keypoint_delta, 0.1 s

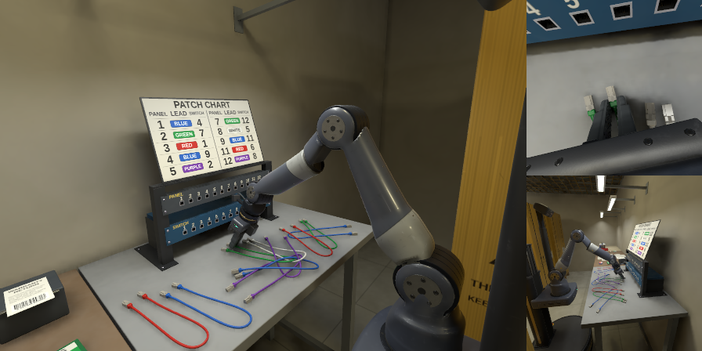R -116 433 845, -44 87 21, 49 4 87, 11. Base. Camera 1298, -1 22 97, 100 3 0

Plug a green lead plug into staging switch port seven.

R499501499506501509495500490 B500500500
